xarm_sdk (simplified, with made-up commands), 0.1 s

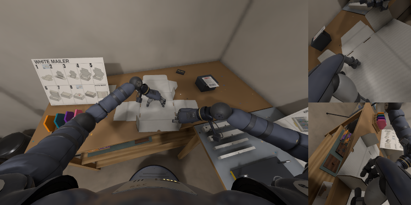R 405 -149 58, 37 5 -93, -6 100 3, 16, tips 17 25 106, 17 69 108, 6 43 74, -10 40 66, -22 39 59. L 548 -4 16, 1 -2 -100, -5 100 -2, 95, tips 15 9 124, 24 -102 125, 7 -101 125, -10 -40 66, -21 -39 59. Base. Head 1 52. Camera 123 2 586, 62 1 -79, 1 -100 0
right.set_servo_cartesian([404.8, -148.8, 57.5, 178.2, 21.9, -177.1])
right.set_gripper_position(138)
right.move_thumb(16.9, 25.4, 106.1)
right.move_index(17.0, 68.8, 107.9)
right.move_middle(6.4, 43.3, 73.9)
right.move_ring(-9.9, 40.0, 66.0)
right.move_little(-21.6, 39.0, 59.3)
left.set_servo_cartesian([547.8, -3.9, 15.8, -178.6, 0.7, -177.2])
left.set_gripper_position(840)
left.move_thumb(14.9, 8.5, 123.9)
left.move_index(23.7, -102.1, 125.4)
left.move_middle(6.6, -100.5, 125.2)
left.move_ring(-9.8, -40.1, 66.1)
left.move_little(-20.9, -39.0, 59.5)
base.move(0.0, 0.0, 0.0)
head.move(0.6, 51.9)

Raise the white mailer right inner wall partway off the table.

right.set_servo_cartesian([406.2, -149.4, 56.8, 178.1, 21.8, -177.2])
right.set_gripper_position(95)
right.move_thumb(17.5, 27.6, 106.0)
right.move_index(17.6, 63.9, 107.9)
right.move_middle(5.7, 43.1, 73.7)
right.move_ring(-9.9, 40.0, 66.1)
right.move_little(-21.5, 39.0, 59.3)
left.set_servo_cartesian([546.6, -3.4, 5.9, -180.1, 0.0, -177.3])
left.set_gripper_position(850)
left.move_thumb(15.5, 10.0, 124.3)
left.move_index(23.8, -102.4, 125.4)
left.move_middle(6.6, -110.4, 125.3)
left.move_ring(-9.6, -40.2, 65.7)
left.move_little(-21.4, -39.1, 59.6)
base.move(-0.1, 0.0, 0.0)
